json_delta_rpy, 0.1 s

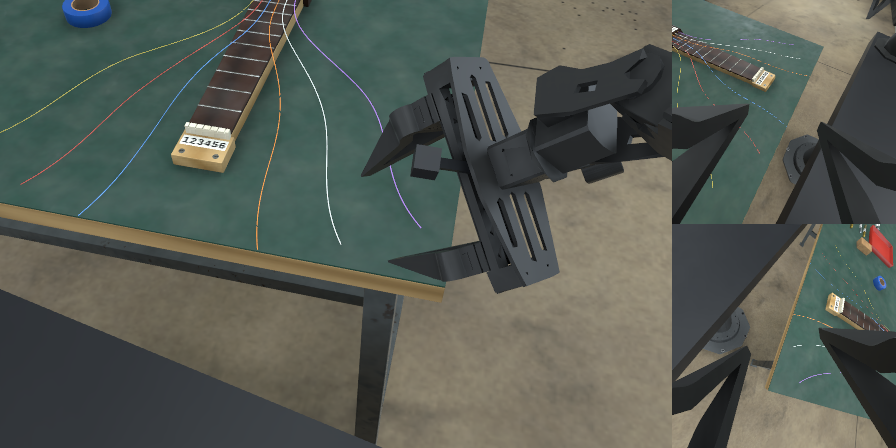R 281 -167 1009, 0 67 -74, 62 59 52, 66. L 264 241 1023, 37 -69 -63, -91 -42 -8, 66. Camera -27 -251 1380, 58 25 -77, 39 -92 0

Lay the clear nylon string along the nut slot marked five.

{"right": {"position": {"x": 9.1, "y": 7.6, "z": -7.5}, "rotation": {"roll": -2.7, "pitch": -2.9, "yaw": 6.0}, "grip": 0.88}}
